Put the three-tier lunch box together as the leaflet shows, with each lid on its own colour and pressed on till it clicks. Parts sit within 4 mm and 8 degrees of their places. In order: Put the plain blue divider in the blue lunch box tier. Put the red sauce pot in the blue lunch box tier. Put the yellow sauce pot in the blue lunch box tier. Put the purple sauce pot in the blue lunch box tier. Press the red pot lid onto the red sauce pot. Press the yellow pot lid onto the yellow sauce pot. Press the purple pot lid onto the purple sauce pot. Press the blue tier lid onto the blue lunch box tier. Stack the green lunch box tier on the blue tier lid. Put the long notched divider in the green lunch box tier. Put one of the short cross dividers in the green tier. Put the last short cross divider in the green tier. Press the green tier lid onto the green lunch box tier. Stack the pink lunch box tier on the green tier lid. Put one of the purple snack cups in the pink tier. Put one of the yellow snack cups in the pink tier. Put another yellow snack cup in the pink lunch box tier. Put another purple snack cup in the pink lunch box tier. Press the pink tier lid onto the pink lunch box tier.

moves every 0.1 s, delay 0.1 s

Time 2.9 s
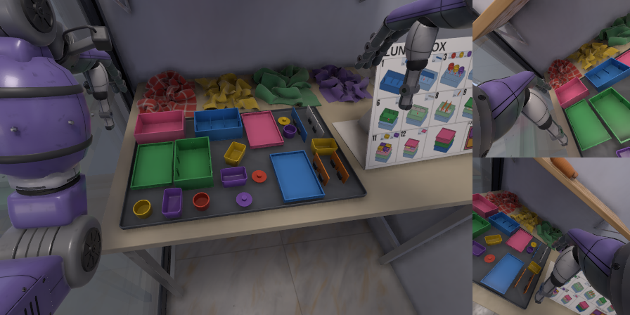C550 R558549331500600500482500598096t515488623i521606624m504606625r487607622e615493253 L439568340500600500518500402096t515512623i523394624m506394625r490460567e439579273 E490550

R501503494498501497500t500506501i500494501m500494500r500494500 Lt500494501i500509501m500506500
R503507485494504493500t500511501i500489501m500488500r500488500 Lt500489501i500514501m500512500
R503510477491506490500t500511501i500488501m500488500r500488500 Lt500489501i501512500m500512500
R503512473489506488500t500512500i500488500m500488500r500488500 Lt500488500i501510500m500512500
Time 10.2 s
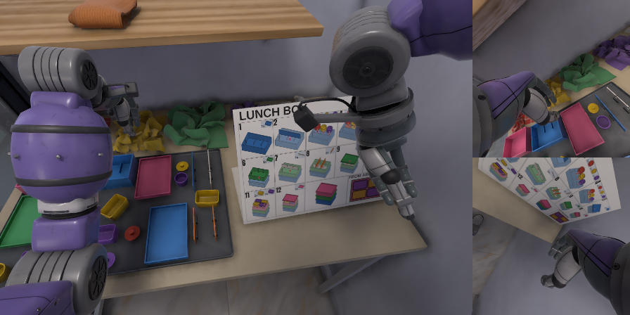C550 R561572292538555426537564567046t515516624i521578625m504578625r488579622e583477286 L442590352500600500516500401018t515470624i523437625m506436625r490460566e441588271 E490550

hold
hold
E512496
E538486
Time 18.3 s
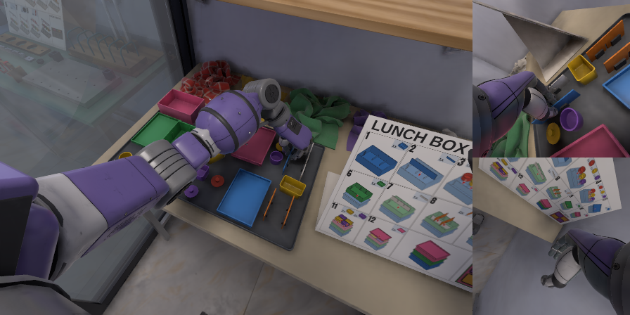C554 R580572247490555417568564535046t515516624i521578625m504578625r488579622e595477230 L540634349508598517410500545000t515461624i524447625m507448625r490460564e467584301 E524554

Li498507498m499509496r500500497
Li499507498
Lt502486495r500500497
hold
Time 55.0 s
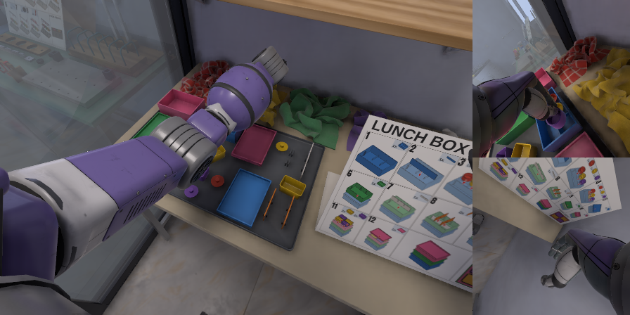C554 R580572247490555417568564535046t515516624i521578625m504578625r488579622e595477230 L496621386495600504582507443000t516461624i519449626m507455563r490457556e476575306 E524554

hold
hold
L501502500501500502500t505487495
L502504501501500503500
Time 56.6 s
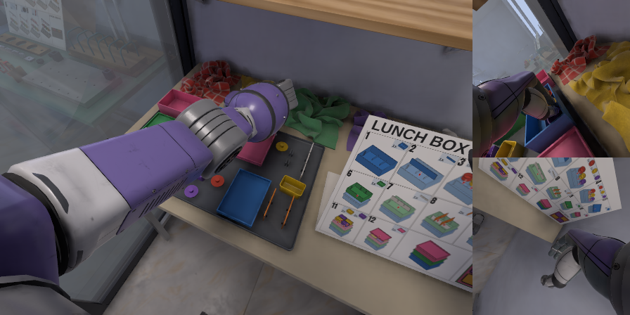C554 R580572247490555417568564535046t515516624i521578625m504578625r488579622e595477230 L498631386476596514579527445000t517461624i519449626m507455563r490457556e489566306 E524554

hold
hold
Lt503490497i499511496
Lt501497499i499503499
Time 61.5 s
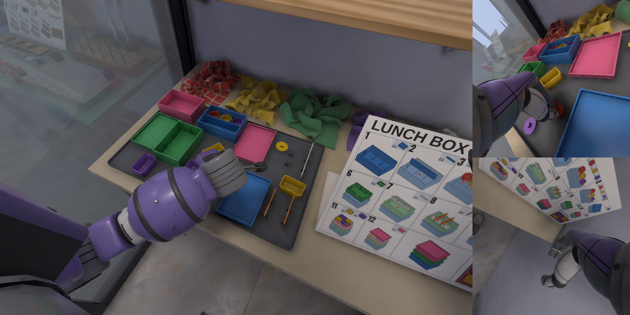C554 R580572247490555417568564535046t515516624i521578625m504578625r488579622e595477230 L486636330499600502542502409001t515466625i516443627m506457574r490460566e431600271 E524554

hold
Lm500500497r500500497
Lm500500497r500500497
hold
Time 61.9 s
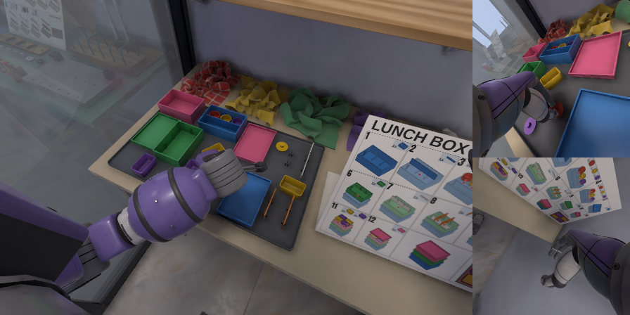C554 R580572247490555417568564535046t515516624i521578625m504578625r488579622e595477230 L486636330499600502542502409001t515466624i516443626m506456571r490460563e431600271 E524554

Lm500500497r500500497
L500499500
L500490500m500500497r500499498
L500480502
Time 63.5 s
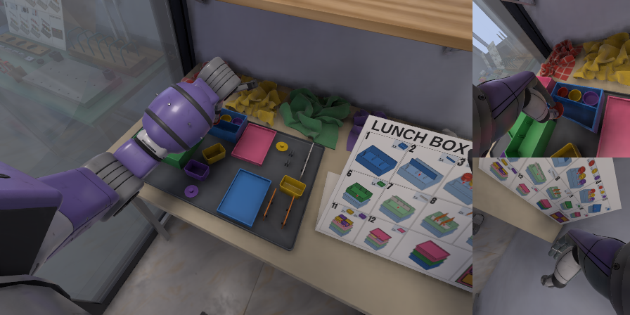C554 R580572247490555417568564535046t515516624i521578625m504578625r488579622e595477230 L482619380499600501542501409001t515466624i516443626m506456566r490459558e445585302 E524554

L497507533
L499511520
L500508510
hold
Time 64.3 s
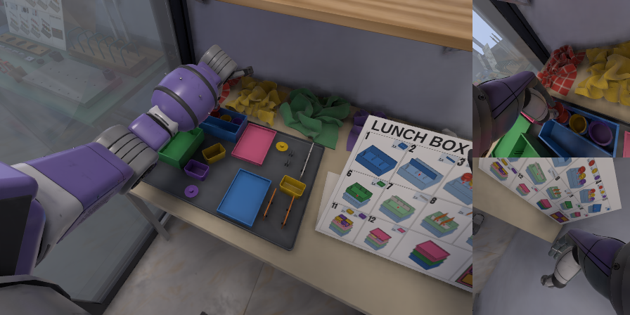C554 R580572247490555417568564535046t515516624i521578625m504578625r488579622e595477230 L481623393502600501541500409001t515466624i516443626m506456566r490459558e448581306 E524554

L499518500500500498500
L501517500
L501511500
L500508499
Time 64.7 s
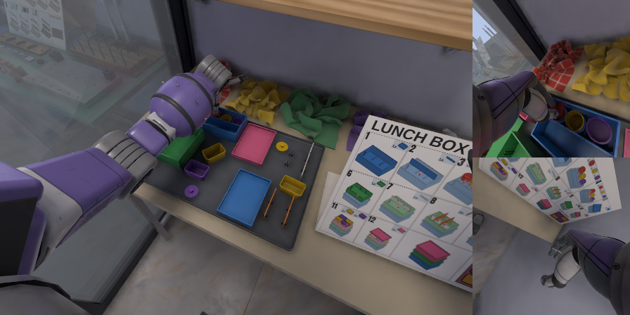C554 R580572247490555417568564535046t515516624i521578625m504578625r488579622e595477230 L481629393505600501541499409001t515466624i516444626m506456566r490459558e449582305 E524554

L500510499t502492498i500507498m500499499r500499500
L500512499
L500513498
hold
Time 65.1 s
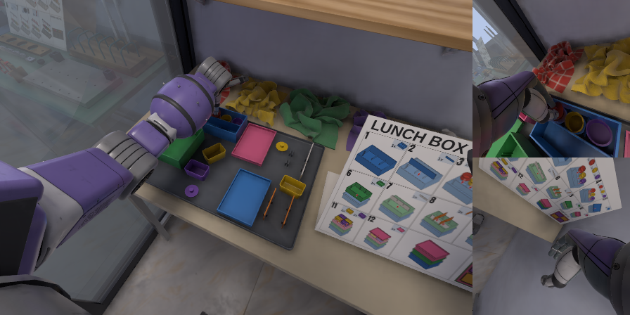C554 R580572247490555417568564535046t515516624i521578625m504578625r488579622e595477231 L481629394505600503541500409002t515467625i516445625m506455565r490458558e449583305 E524554

L500507500t500491498i501507498
L500503499
L500500499
L500500500
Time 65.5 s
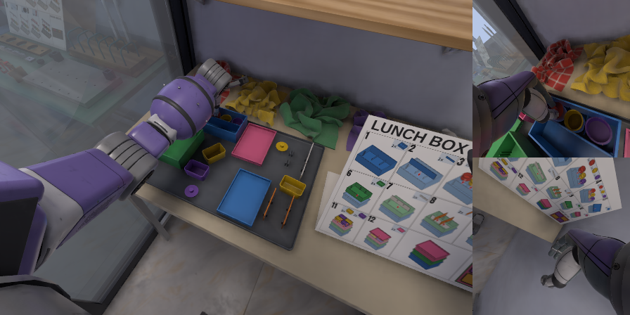C554 R580572247490555417568564535046t515516624i521578625m504578625r488579622e595477230 L481630393505600501541499409002t515466625i516444626m506455565r490458558e449583305 E524554

L500500500
hold
hold
Lt501494498i501506498
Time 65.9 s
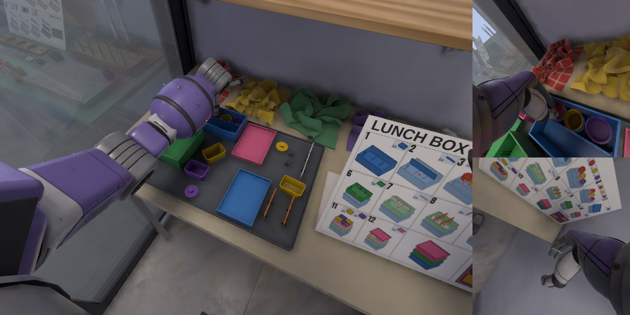C554 R580572247490555417568564535046t515516624i521578625m504578625r488579622e595477230 L481630393505600501541499409002t515466625i516444626m506455565r490458558e449582305 E524554

Lt500498499i500502499
Lt500501500i500499500
Lt500501500i500499500
Lt500502500i500498500
Lt500502500i499497500
Lt500504500i499493500m500500501r500500501
Lt500501500m500500502r500501504
Lm500503505r500501505
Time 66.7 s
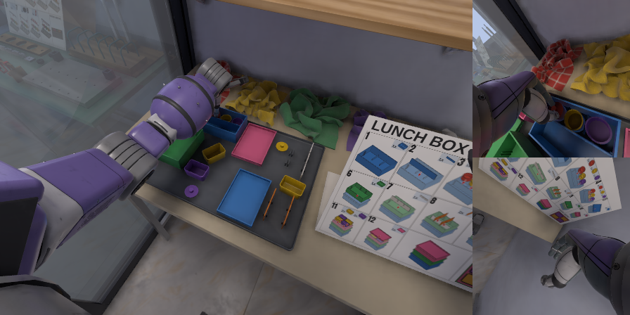C554 R580572247490555417568564535046t515516624i521578625m504578625r488579622e595477230 L481630393505600501541499409009t514471625i515439626m506455565r490458559e449582305 E524554

Lt501498500i500497500m500502505r500501505
L500499499m500500502
L504492498500502500500m500500502r500501502
L509485495500504501500i500501500m500500502
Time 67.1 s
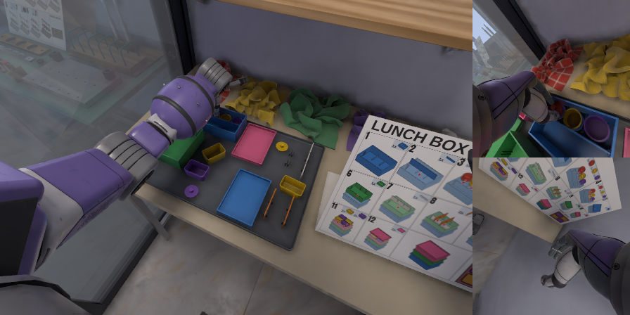C554 R580572247490555417568564535046t515516624i521578625m504578625r488579622e595477230 L481630392505600501541499409008t515469625i515435626m506457570r490459565e449583305 E524554

L516486491500508501500i500502500m500500502
L524491486500512501500i500503500m500499503r500500501
L530495483500515500500
L533498481500517501500e499504497
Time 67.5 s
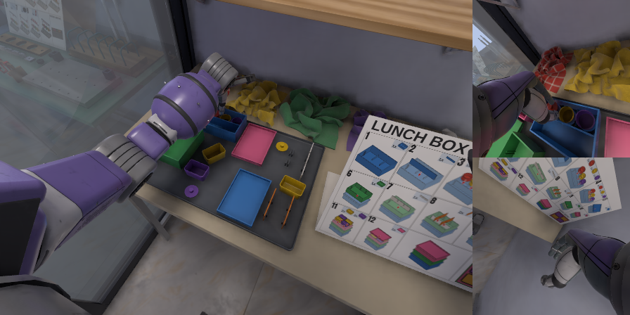C554 R580572247490555417568564535046t515516624i521578625m504578625r488579622e595477230 L490624388504600501527500404007t515469625i516437626m506457573r490460566e449584303 E524554

L535499480500518501500
L534499481500517501500
L535500480500517500500
L534502481500517500500
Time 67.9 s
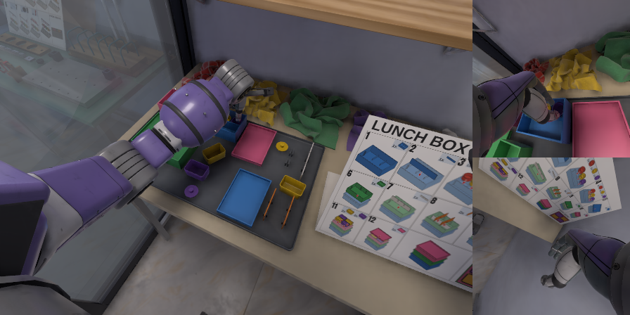C554 R580572247490555417568564535046t515516624i521578625m504578625r488579622e595477230 L504624379502600501501501400007t515469625i516438626m506456574r490460566e450586301 E524554

L534503480500518501500
L535503480500518501500
L534504480500517500500
L533505481501516500500
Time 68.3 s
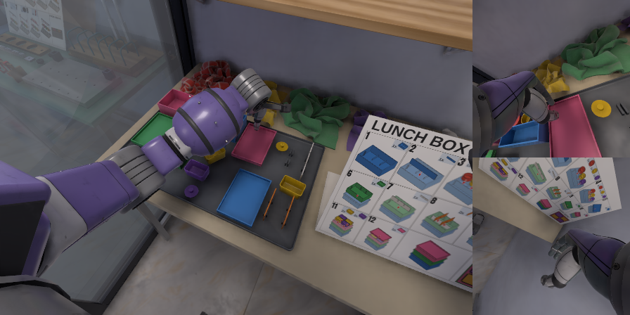C554 R580572247490555417568564535046t515516624i521578625m504578625r488579622e595477230 L520625370501600500474501403007t515469625i516438626m506456574r490460566e454587300 E524554

L532507481501516500500
L529509483500515500500
L521512488500511500500
L514512493500507500500
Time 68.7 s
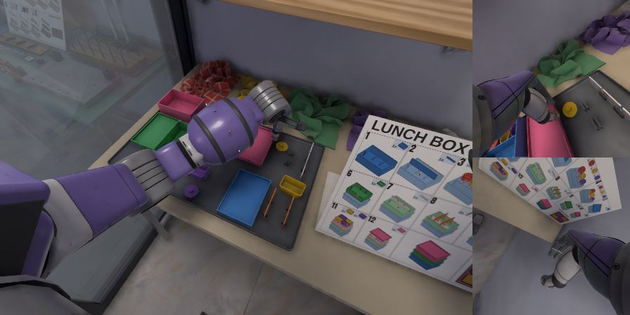C554 R580572247490555417568564535046t515516624i521578625m504578625r488579622e595477230 L533628362500600501452501412007t515469625i516438626m506456574r490460566e458588299 E524554

L506508497500503500500
hold
hold
hold
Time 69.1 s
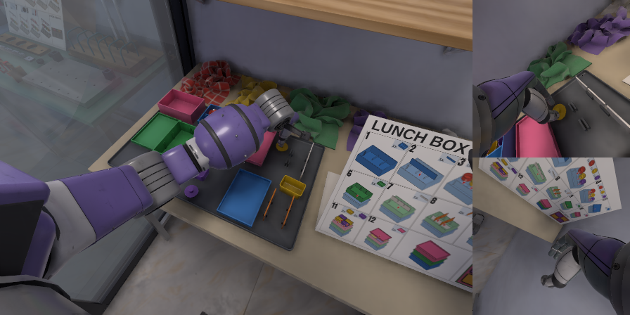C554 R580572247490555417568564535046t515516624i521578625m504578625r488579622e595477230 L536631361500600501449501414007t515469625i516438626m506456574r490460566e459588299 E524554

L500505500e498499501
L500510499
L500511500
L500510500500500499500
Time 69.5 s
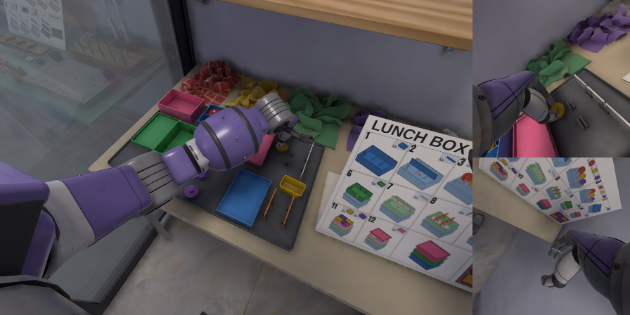C554 R580572247490555417568564535046t515516624i521578625m504578625r488579622e595477230 L536635360500600501449501414007t515469625i516438626m506456574r490460566e459588298 E524554

hold
hold
Lt500496500i500503500
L500501500t500494500i501506500
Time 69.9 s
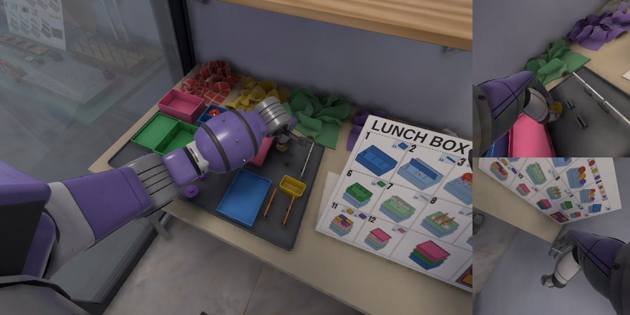C554 R580572247490555417568564535046t515516624i521578625m504578625r488579622e595477230 L536636360501600501449502414006t515468625i516439626m506456574r490460566e459588298 E524554

Lt500499500
Lt500495498i500504498
Lt501490497i501507497m500500497r500500497
Lt501490497
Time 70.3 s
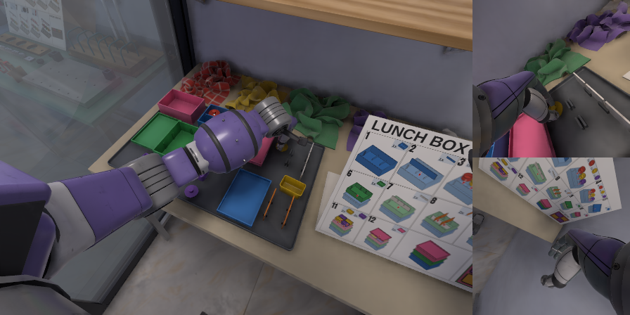C554 R580572247490555417568564535046t515516624i521578625m504578625r488579622e595477230 L536636361501600501449502414005t515468625i516441625m506456574r490460565e459588298 E524554

Lm500500497r500500497
Lm500500497r500500497
Lm500500497r500500497
hold
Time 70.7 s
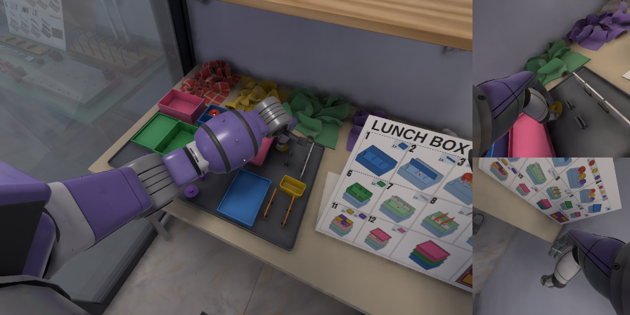C554 R580572247490555417568564535046t515516624i521578625m504578625r488579622e595477230 L536636360501600501449502414005t515468625i516440625m507456569r490460561e459588298 E524554

Lm500500497r500499498
hold
Lt501493498i500505498m500501500r500500501
Lt501498499i500501499m500501504r500501504
Lt501500500i500498500m500502505r500501506
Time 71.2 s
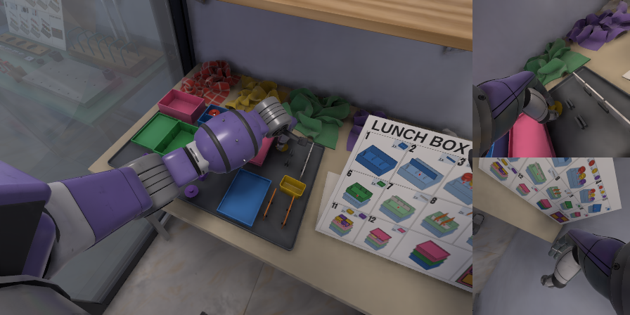C554 R580572247490555417568564535046t515516624i521578625m504578625r488579622e595477230 L536636360501600501449502414005t515468625i516440625m507457568r490459560e459588298 E524554

Li500497501
Lt500501500m500500502
Li499498500m500499502r500500501
hold
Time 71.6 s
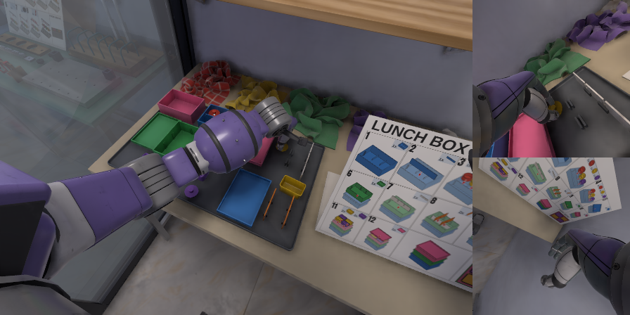C554 R580572247490555417568564535046t515516624i521578625m504578625r488579622e595477230 L536636360501600501449502414006t515469625i516438626m507458572r490460566e459588298 E524554

hold
Lm499499501
Lt500499500
hold
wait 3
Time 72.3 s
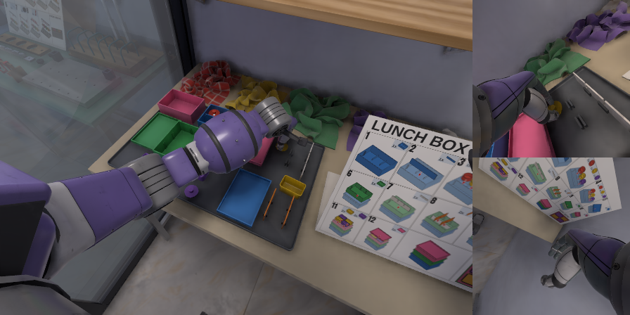C554 R580572247490555417568564535046t515516624i521578625m504578625r488579622e595477230 L536636360501600501449502414006t515468625i515438625m506456574r490460566e459588298 E524554

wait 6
Li500500501
hold
L500497500500503500500
L500493500500506500500
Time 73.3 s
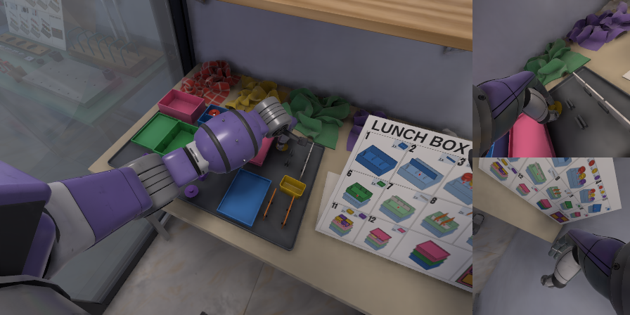C554 R580572247490555417568564535046t515516624i521578625m504578625r488579622e595477230 L536636360501600501448502414006t515468625i515438626m506456574r490460566e459588298 E524554

L500491500500511500500
L500494500500515500500i500500499
L500495501500517500500
L499496501500518500500
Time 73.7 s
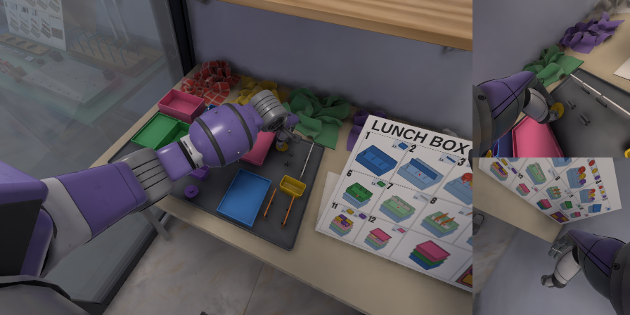C554 R580572247490555417568564535046t515516624i521578625m504578625r488579622e595477230 L536633360501600502433502426006t515468625i516438626m506456574r490460566e455586301 E524554

L500496500500518500500
L500496500500518500500
L500496500499518500500
L500496501499518500500
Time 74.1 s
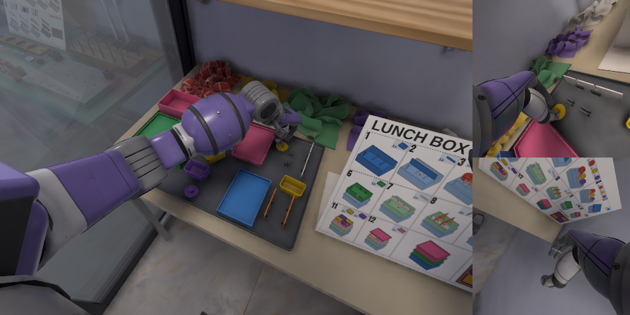C554 R580572247490555417568564535046t515516624i521578625m504578625r488579622e595477230 L536631360501600501415502447006t515468625i516438625m506456575r490460566e454582305 E524554

L500496501500518500500
L500496500500517499500
L500500500500513500500
L500505500500508500500
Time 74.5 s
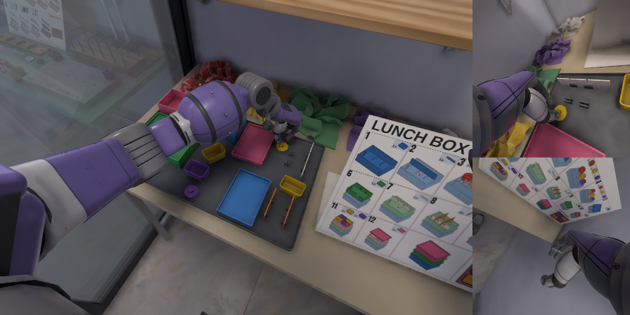C554 R580572247490555417568564535046t515516624i521578625m504578625r488579622e595477230 L535629361502600501405502470006t515468625i516438625m506456575r490460566e455578308 E524554

L500505499500504500500
L500502500
hold
L500500500
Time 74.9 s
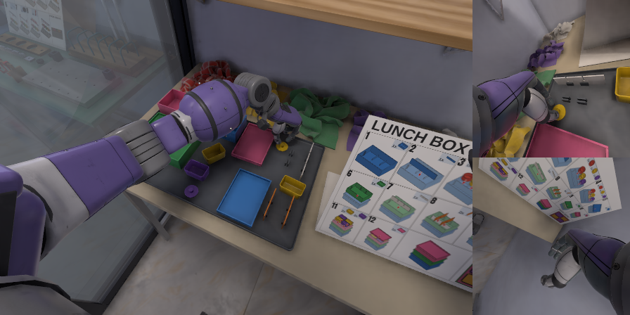C554 R580572247490555417568564535046t515516624i521578625m504578625r488579622e595477230 L536631360502600501403502476006t515468625i516438625m506456575r490460566e455578308 E524554

hold
L500504500
L500509501499500500500
L500511500
L500510500
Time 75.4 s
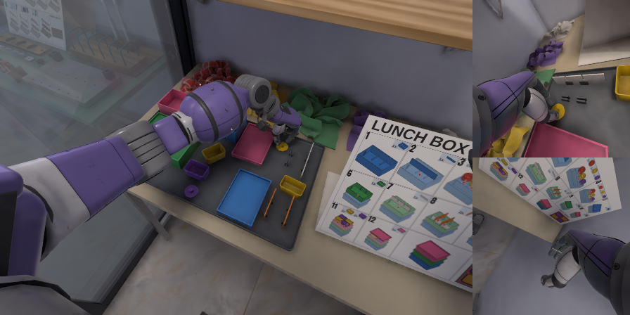C554 R580572247490555417568564535046t515516624i521578625m504578625r488579622e595477230 L536634361502600500403501475006t515468625i516438625m506456575r490460566e457579308 E524554

L500507500
L500503500
hold
Lt500495500i500503501
